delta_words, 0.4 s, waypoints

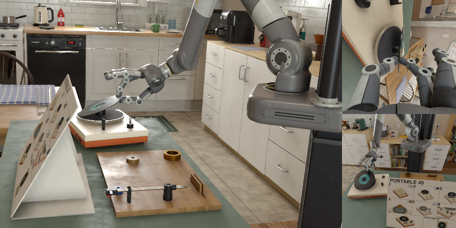R -164 376 1679, -83 53 -17, -52 -85 -10, 0, tips 0 -11 175, 30 94 177, 0 9 177, -30 94 177. Camera 517, 1 25 97, 100 -6 0

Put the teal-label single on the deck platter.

R right 5 down 18 away 2 tipaway 0t500506498i500500500m500491496r500500500
